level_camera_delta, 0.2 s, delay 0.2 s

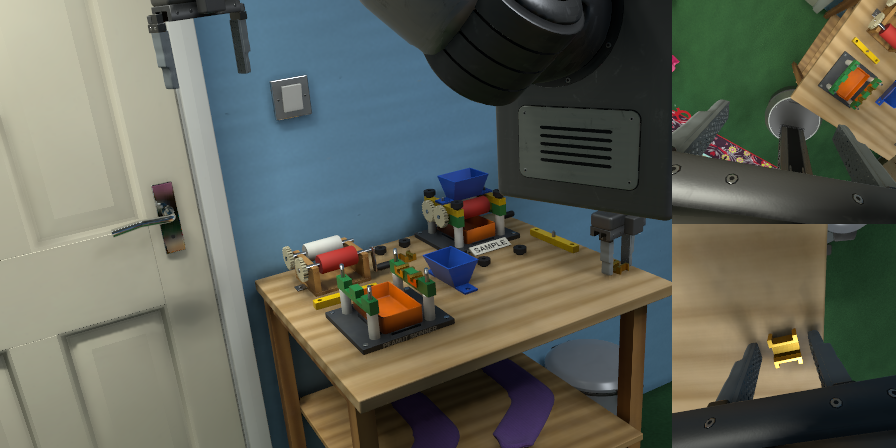R 504 596 1222, 0 100 0, 84 0 54, 50. L -189 93 927, 0 100 0, 71 0 70, 110. Base. Camera 611, -4 34 94, 99 12 0

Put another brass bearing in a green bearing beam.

R500500500500500500469 L500500500
